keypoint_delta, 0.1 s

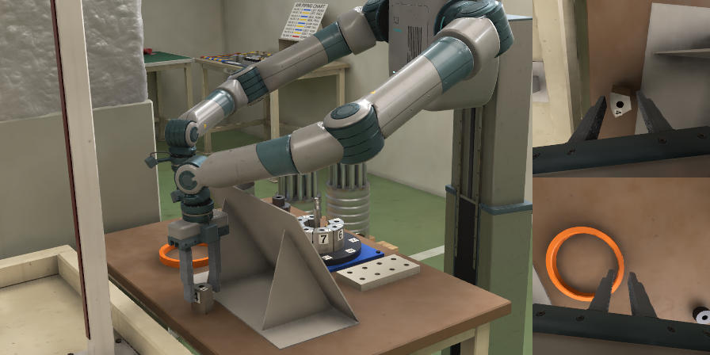R -226 678 1878, 1 100 0, -18 0 98, 28. L -158 681 1494, 0 100 0, 72 0 69, 60. Base. Camera 725, -1 28 96, 100 3 0

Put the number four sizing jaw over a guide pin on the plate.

R500500500 L500501499471500473528501529 B500500500
